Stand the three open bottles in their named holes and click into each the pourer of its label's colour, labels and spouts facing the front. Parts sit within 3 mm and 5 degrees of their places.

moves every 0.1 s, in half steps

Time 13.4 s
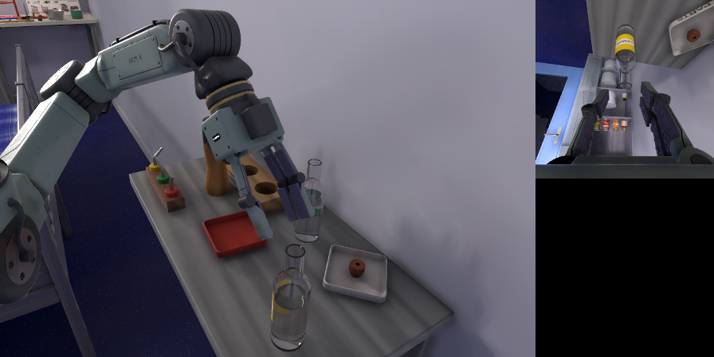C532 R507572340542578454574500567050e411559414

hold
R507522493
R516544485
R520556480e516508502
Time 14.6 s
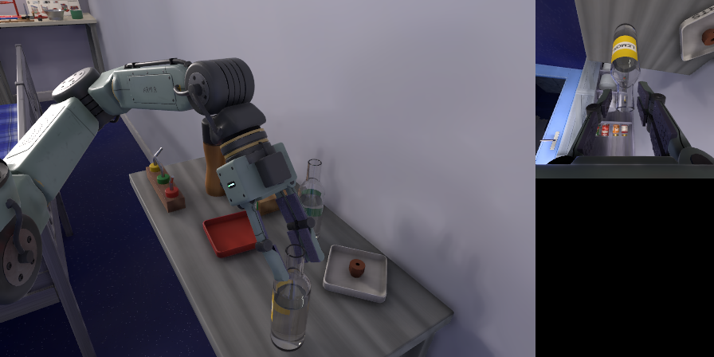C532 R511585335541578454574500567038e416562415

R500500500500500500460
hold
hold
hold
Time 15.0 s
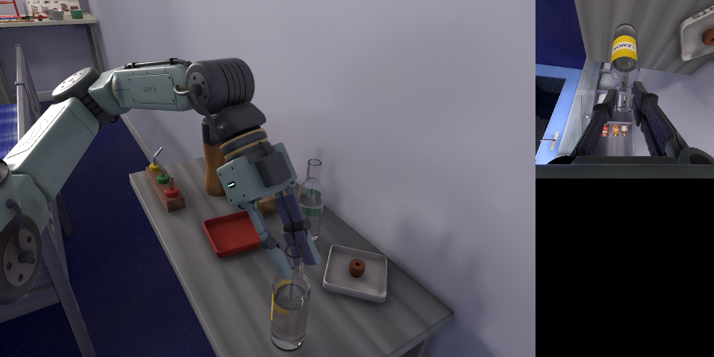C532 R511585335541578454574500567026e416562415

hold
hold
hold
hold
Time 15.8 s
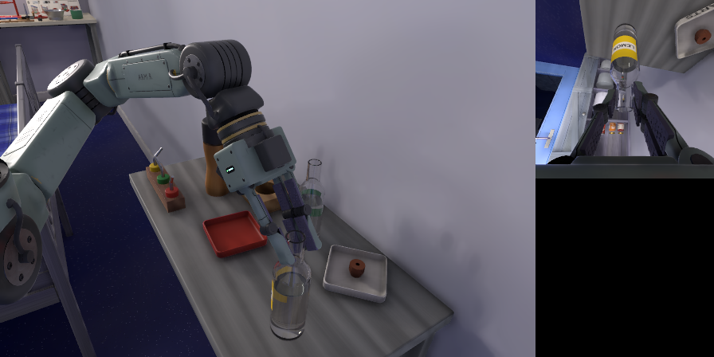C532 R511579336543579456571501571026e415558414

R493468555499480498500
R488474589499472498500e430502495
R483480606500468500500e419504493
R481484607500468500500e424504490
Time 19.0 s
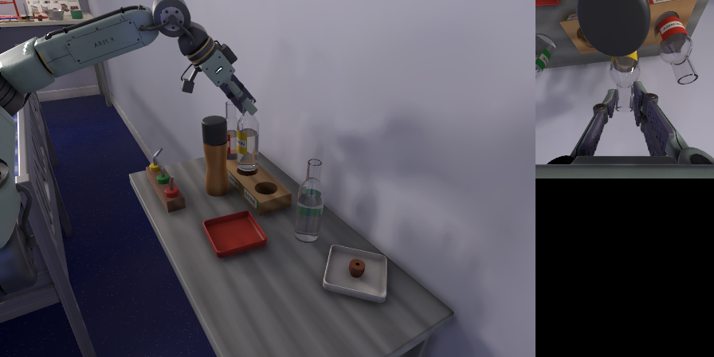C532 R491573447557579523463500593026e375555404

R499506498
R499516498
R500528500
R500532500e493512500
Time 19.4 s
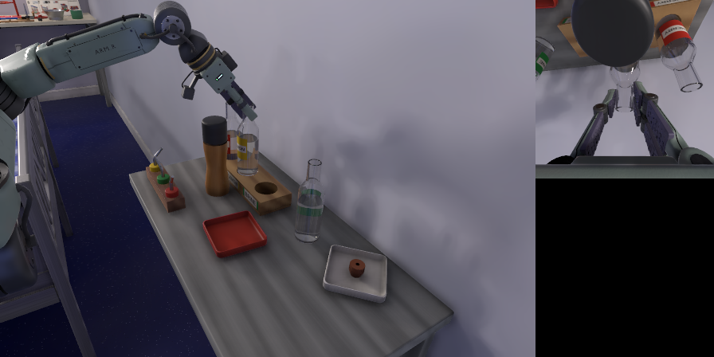C532 R491578447557578523463500593026e374557404

R500530500e496510500
R499528498e496510500
R499520498e496510500
R498512501e497506499
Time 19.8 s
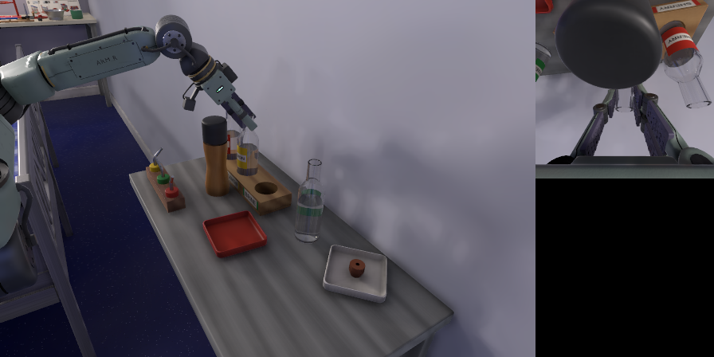C532 R491583447557578523463500593026e373560404

hold
R499500498
hold
hold
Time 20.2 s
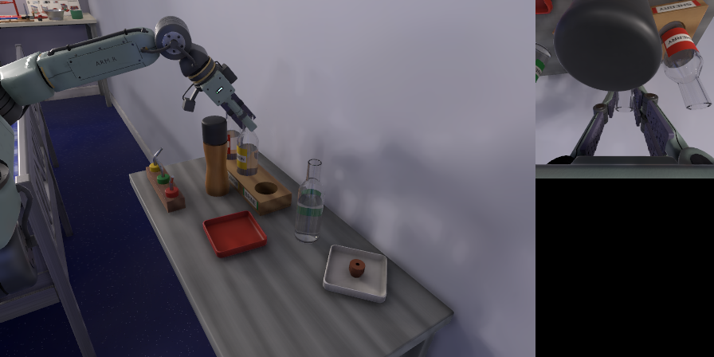C532 R491584447558578523463500593026e373560404

R500502500498500501520
hold
hold
hold
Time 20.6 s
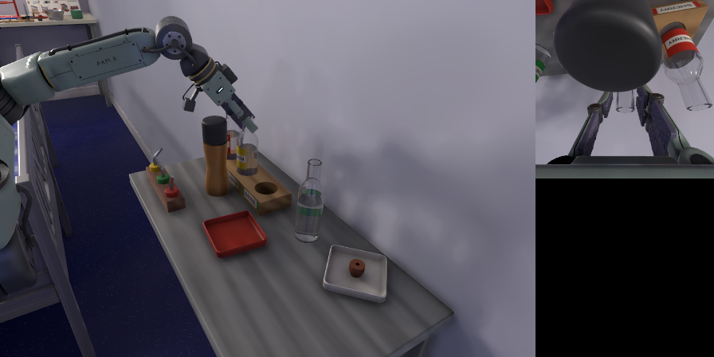C532 R491584447557579523463500593042e373560404

hold
hold
hold
hold
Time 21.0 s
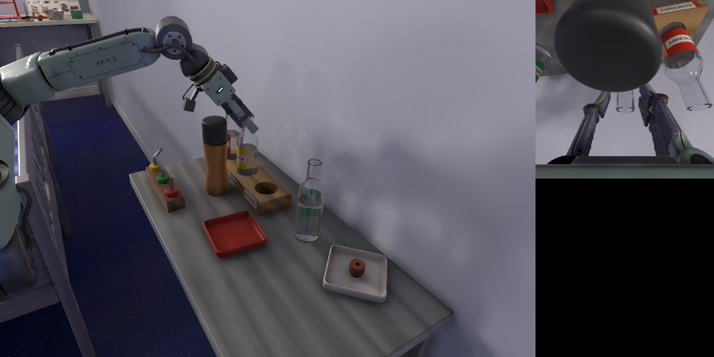C532 R491584447557579523463500593046e373560404

R493480497500500500504
R488460493
R485448488502506499500
R491448479502516499500e497488495
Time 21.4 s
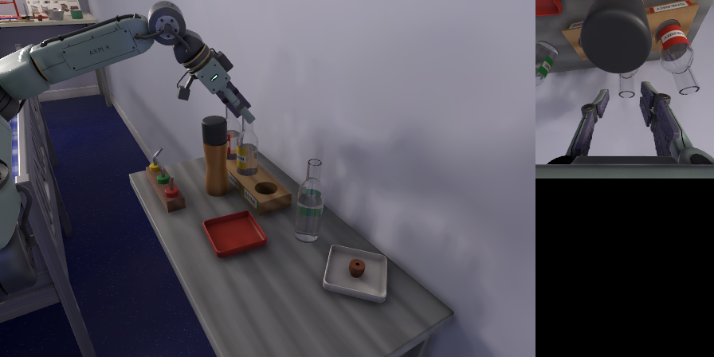C532 R488576445558578522465500594050e372558404

R511454457499524498500e506490501
R533462433499530498500e520492509
R550472415501536497500e531500515
R560482409501538497500e539504520
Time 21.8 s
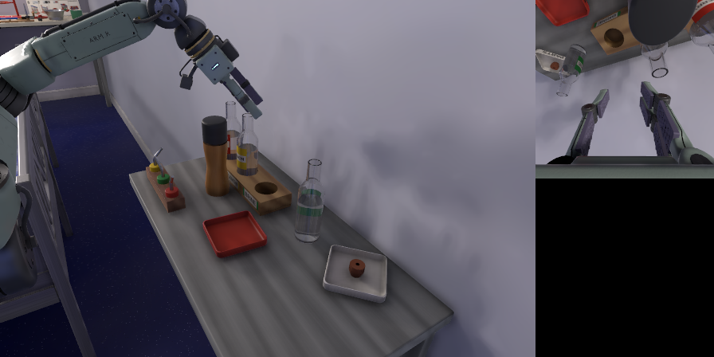C532 R495568431563577508488500599050e376557405

R564494408499538498500e547508524
R564504408499538498500e552512526
R563512407501538497500e554516525
R558514410501536497500e556520523
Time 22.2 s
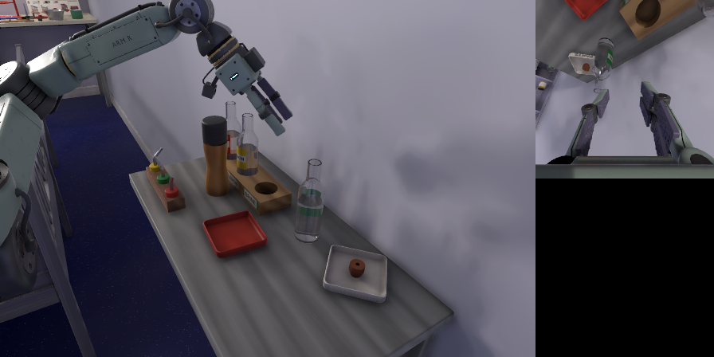C532 R509569411563577490515500599050e386559410

R552512419499534498500e554516520
R543512434499528498500e546512516
R527510457499518498500e530510509
R514506474499510498500e515506505
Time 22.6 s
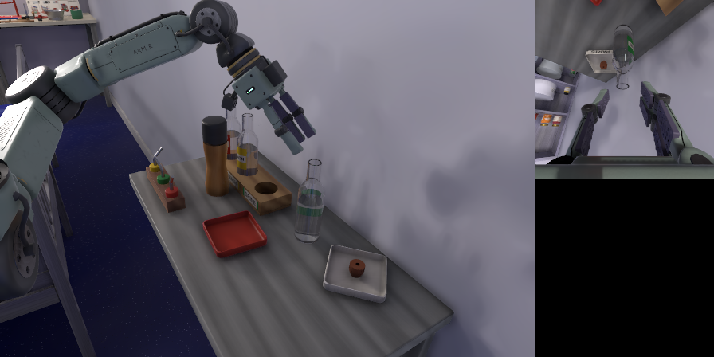C532 R517572399561576479532500595050e396561413

R505504490e504506502
hold
hold
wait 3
R499500503
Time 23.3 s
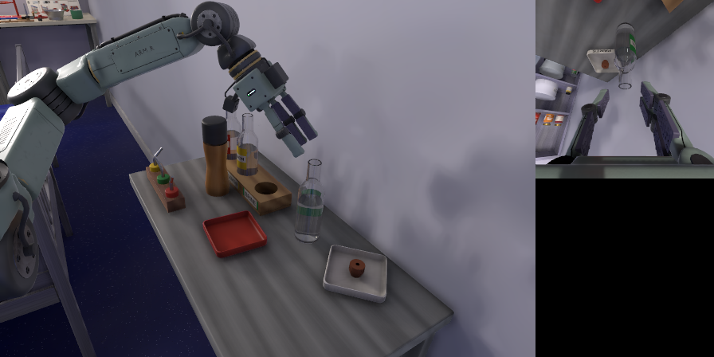C532 R517572398562576478533500594050e396562413

hold
hold
hold
R511522495
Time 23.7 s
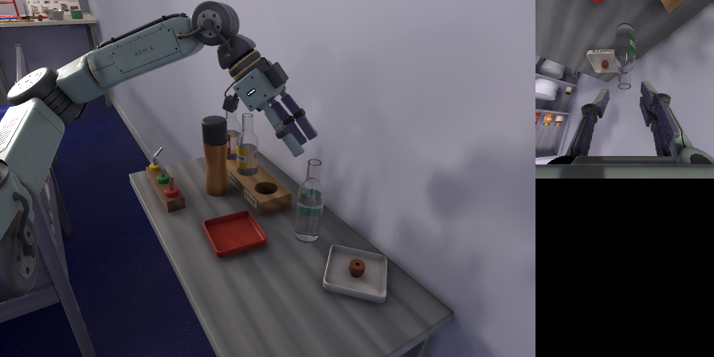C532 R517572398562576479533500594050e396562413

R523544492
R530556490e516518506
R528552491500500500492e515512505
R519538492
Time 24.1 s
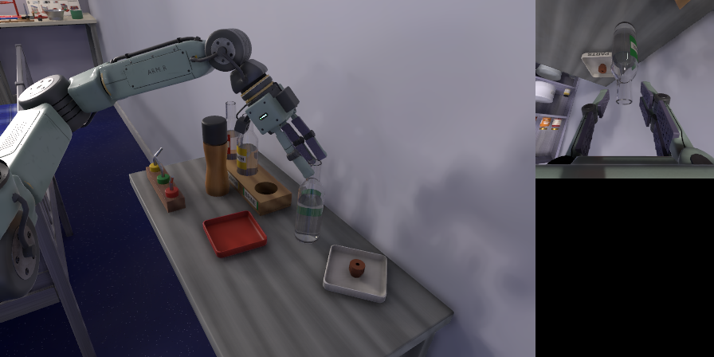C532 R523583396561576478533500594047e399565415

R513524494
R506512498
hold
hold
R500500500500500500460
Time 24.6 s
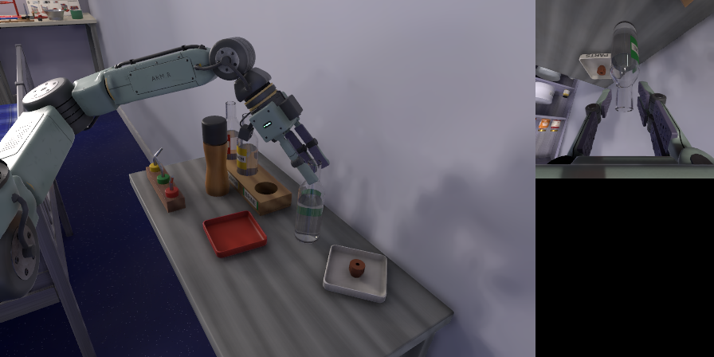C532 R524585396561576478533500594042e400567415

R500500500500500500460
R500500500500500500460
R500500500500500500464
hold
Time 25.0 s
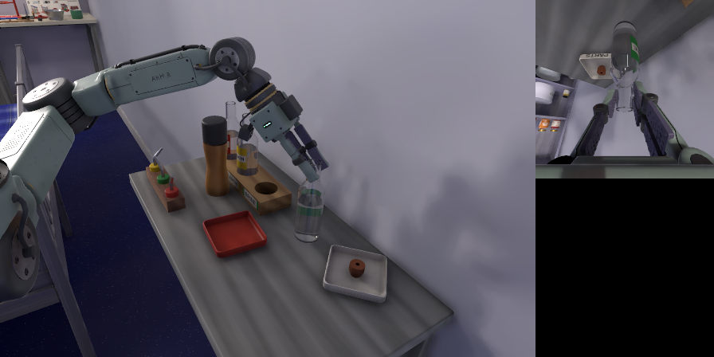C532 R524585396561576478533500594026e401567415

hold
hold
hold
hold
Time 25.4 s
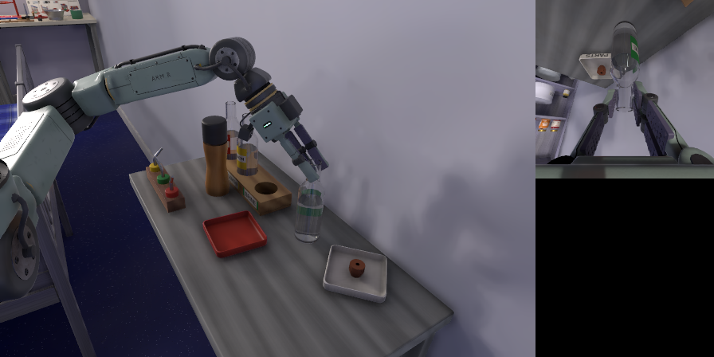C532 R524585396561576478533500594026e401567415

hold
R500488500500494500500
R500476500500486500500
R499466498500474500500
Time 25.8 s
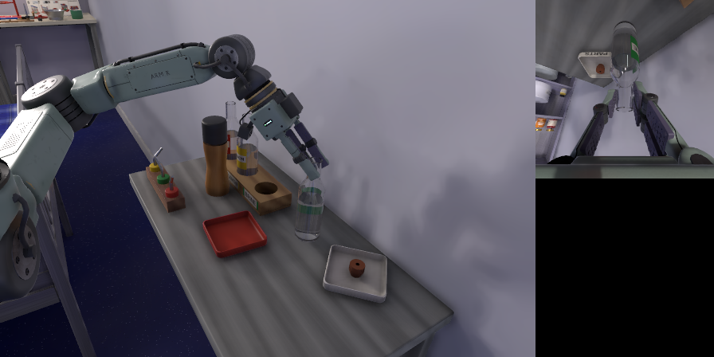C532 R524584396562576481529500596026e400565415

R494462499502462499500
R491462504502452499500e474422474
R488464510499446498500
R483472518499444498500e486442475
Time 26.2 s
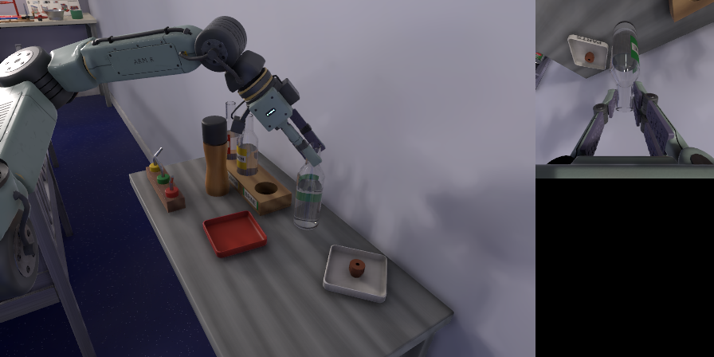C532 R523576397565576503496500600026e396550410

R481478522500442500500e502472489
R479482526500442500500e516492499
R479484526500442500500e525498505
R478486529499442498500e532502508
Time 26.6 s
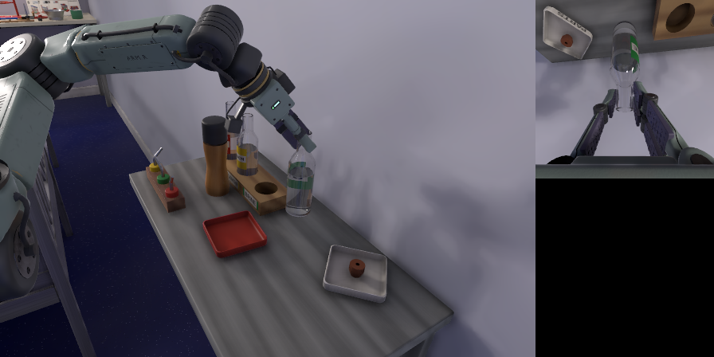C532 R518573402558576529456499590026e398546409

R477486527499444498500e540506510
R478490529500444500500e544498505
R478492529500442500500e549492502
R478494529500442500500e550492501
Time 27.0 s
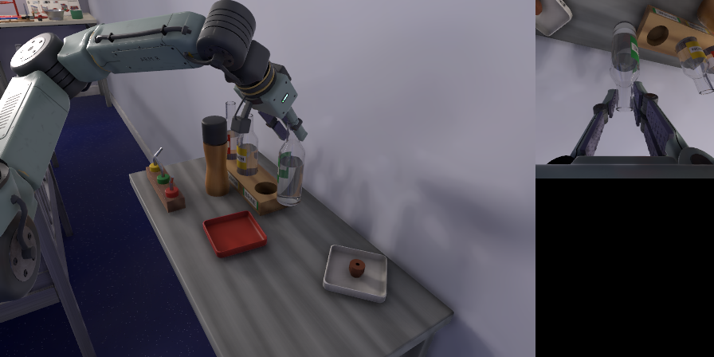C532 R514571408542576550424500564026e407546410

R479494530499442498500
R480498532500442500500
R482500531500442500500
R482502531500444500500
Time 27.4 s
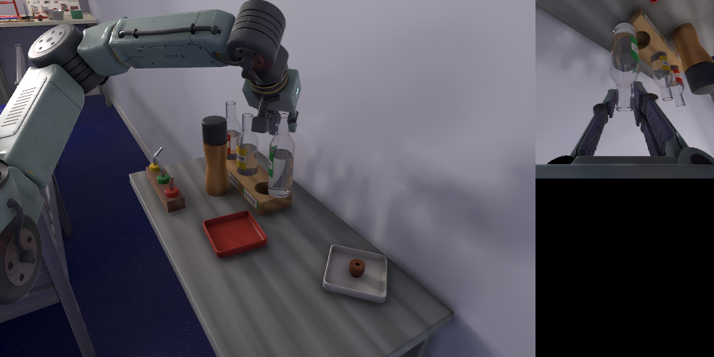C532 R510571415518576563404500527026e416541408

R482504531500444500500e542478487
R480502532500444500500e542480487
R482500531500444500500e542484487
R484502527500450500500e537492491
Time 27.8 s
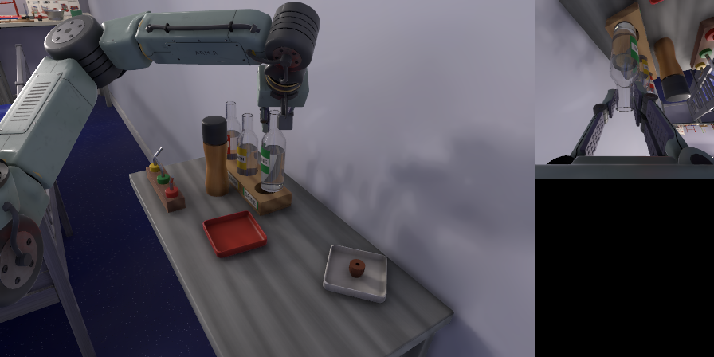C532 R506571422491576564401499486026e425538406

R486506523502458499500e528490489
R489506516502474499500e513490491
R492504510502486499500e504492495
R496502505
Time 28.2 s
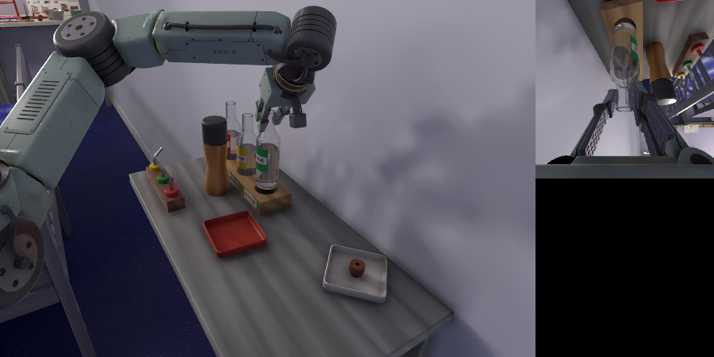C532 R503573425477576561406500465026e429536404

hold
hold
hold
R500506500
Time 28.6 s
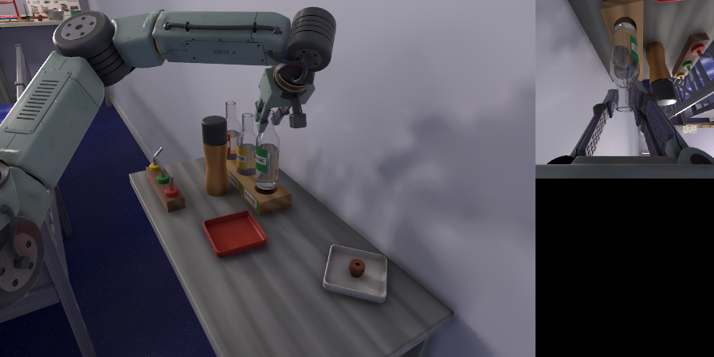C532 R503573426477576561407500464026e429536404

R499516503498500501500
R499528503
R498532501
R499532498
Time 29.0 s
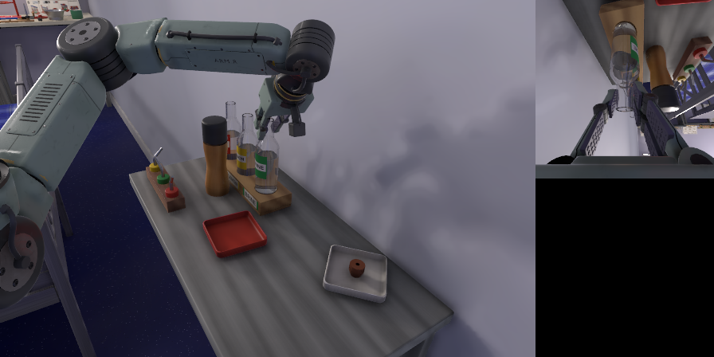C532 R503579426477576560407500464026e429539406

R500528500
R500520500
R502510499
R501502497
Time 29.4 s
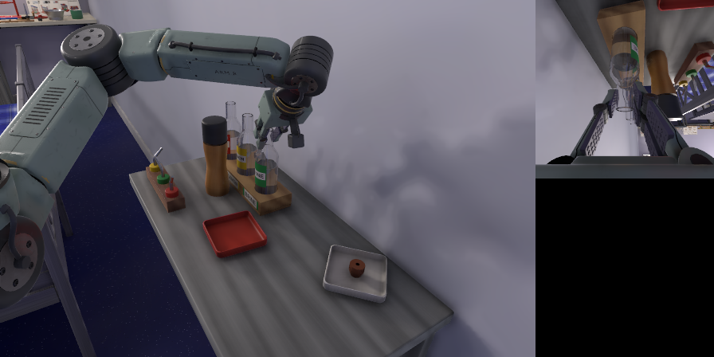C532 R503583427476576561407500464026e429541407

hold
hold
hold
R498502501500500500520
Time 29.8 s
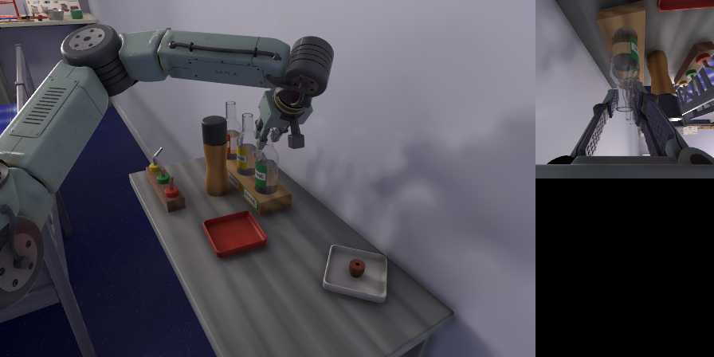C532 R503584426477576561407500464026e429541407

hold
R500502500
hold
hold
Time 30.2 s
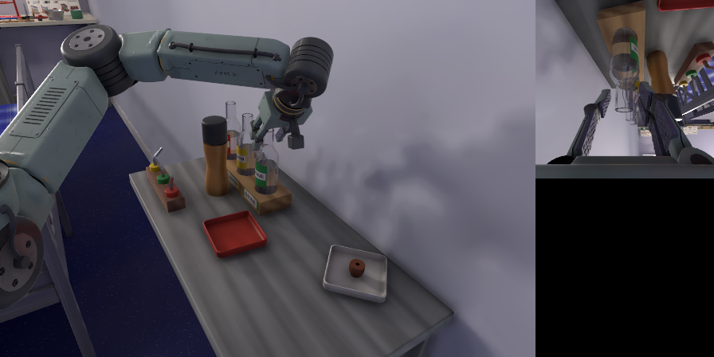C532 R503584426477576561407500464046e429542407

hold
hold
hold
R503480493e502484492
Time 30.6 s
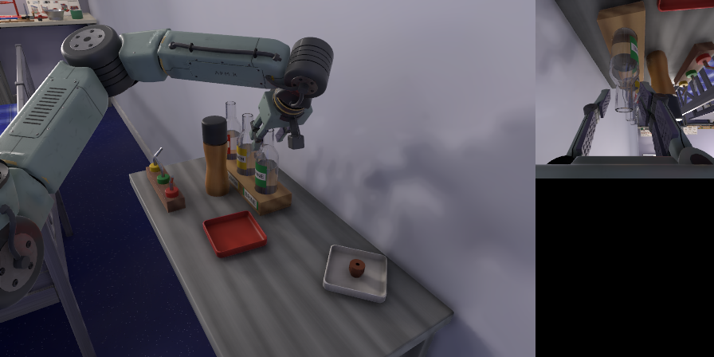C532 R503584426476576561407500464046e429542407

R505462485500498500500e506474487
R501450483496492498500e508470483
R490454488492484495500e500464478
R458460501487470494500e474460479
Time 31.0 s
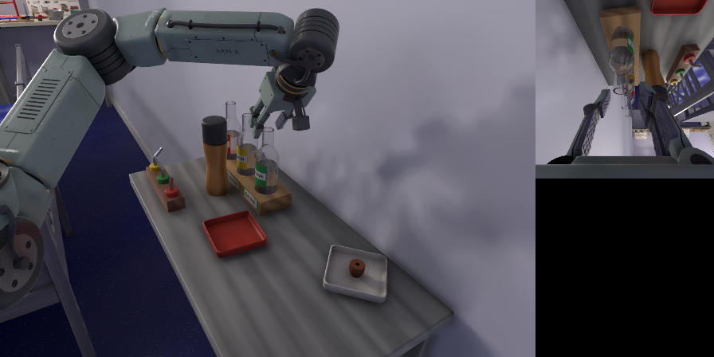C532 R502574423473579556410500457046e430535403

R424466516483460492484e447464484
R403474527482456488500e425474491
R396484531480454484500e414486496
R395488532482452483500e412494497
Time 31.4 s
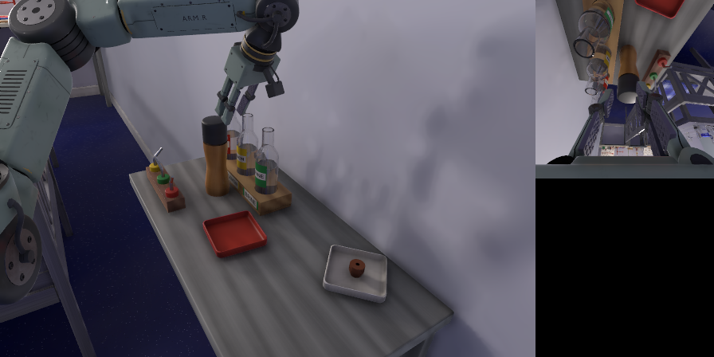C532 R482569429467588534428500430032e415530401

R396492534484450482500e414502496
R397500536485450481500e411510495
R398510537487450480500e411518495
R402528537489452479500e411528495
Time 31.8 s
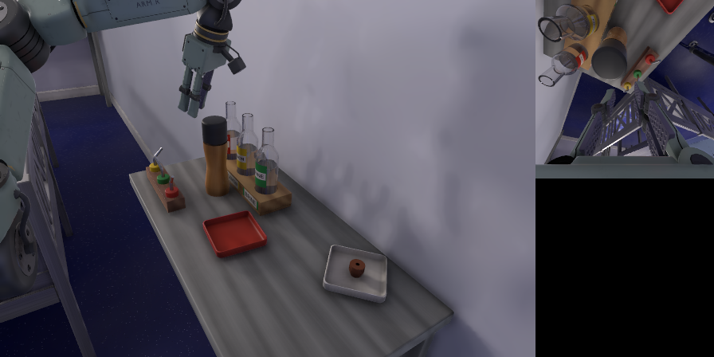C532 R460570436472595514458500409030e396531400

R410546537490452478500e411538495
R415560538492452477500e412544493
R420566538495450477500
R423570536498452478500
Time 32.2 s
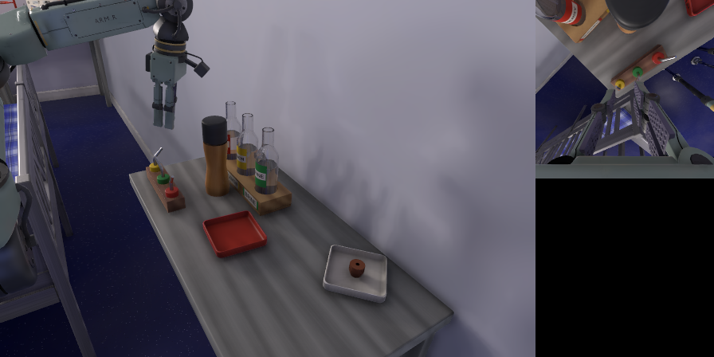C532 R443582444486599501492500400030e378540399

R429570534499454477500
R449562524501462480500
R473548513503474486500e459528484
R492536505503486493500
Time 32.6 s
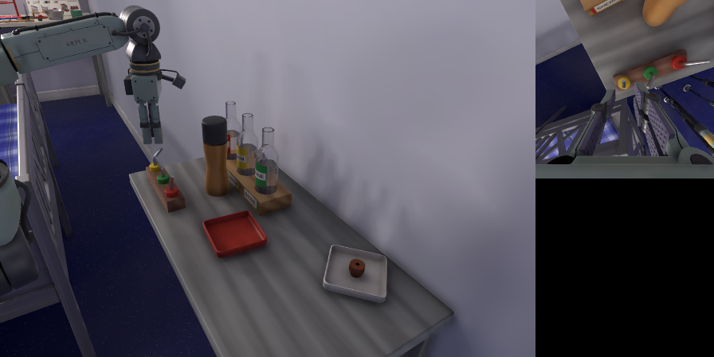C532 R433595449499600500517500401030e364550395

R497526502501492497500
R500514500
hold
R502500499
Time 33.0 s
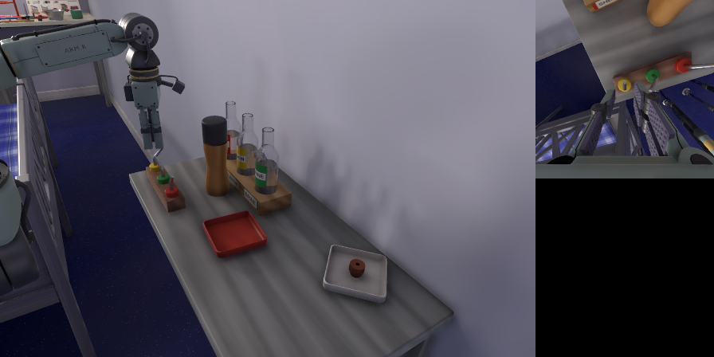C532 R433597449500600500519500402030e363552395

hold
hold
hold
R500524500
R498548501
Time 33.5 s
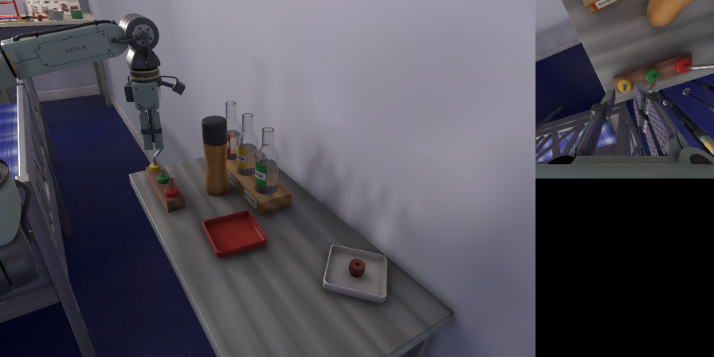C532 R433599449500600500519500402030e362553395

R498558501
R500554500500500500492e491520501
R502540499
R500524500
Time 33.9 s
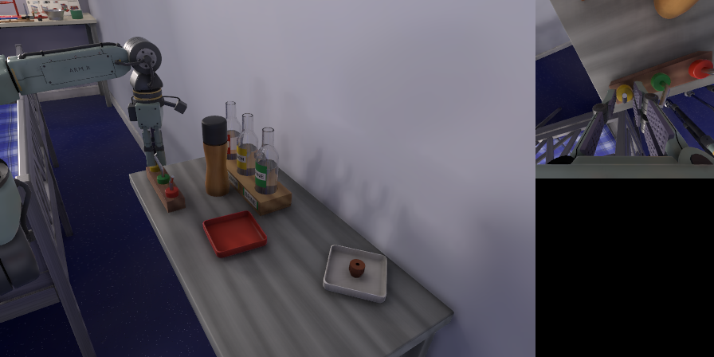C532 R433610449500600500519500402023e361557396

R500510500
hold
hold
R500500500500500500478
hold
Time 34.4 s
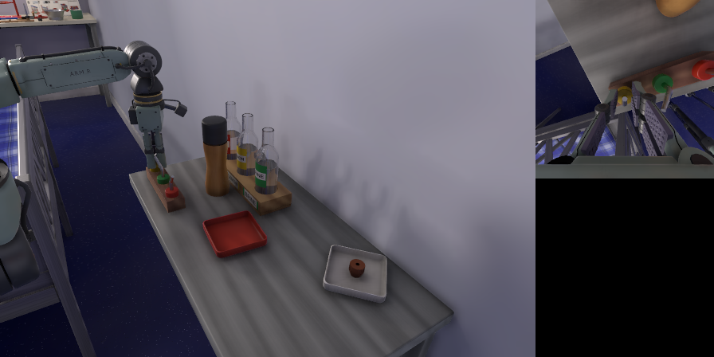C532 R433611449500600500519500402021e361558396

hold
hold
hold
hold
